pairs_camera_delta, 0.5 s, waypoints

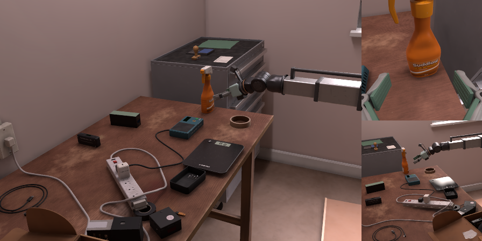R 186 -119 1681, -67 19 72, 64 -34 69, 96. Base. Camera 694, -5 -91 -41

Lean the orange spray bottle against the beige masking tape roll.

position x=-14 y=-7 z=+10 rotation rx=+0.6 ry=-0.6 rz=+0.6 | base forward=+0 left=+0 turn_left=+0.0
